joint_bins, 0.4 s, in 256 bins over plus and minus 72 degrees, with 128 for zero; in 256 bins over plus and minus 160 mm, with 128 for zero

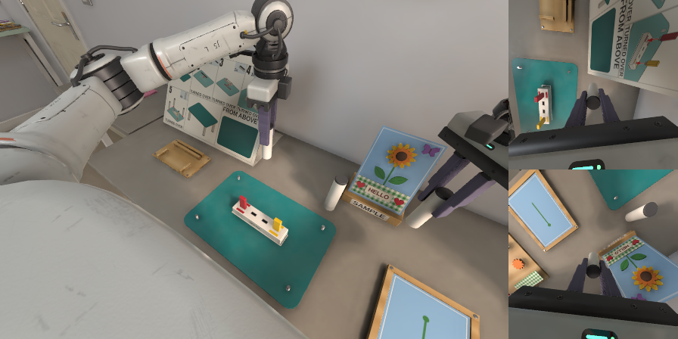R joints 89 21 -77 78 -94 102 -81, 526 -99 121, 0 0 -100, 68 73 0, 27. L joints 83 48 -69 92 -96 105 145, 507 280 122, 5 1 -100, 97 23 5, 27. Torso joints 375. Base. Camera 134 47 460, 55 41 -73, 59 -81 0

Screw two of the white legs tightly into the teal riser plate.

130 120 124 135 132 126 94 44 121 151 132 155 137 127 136 44 128 128 128 128
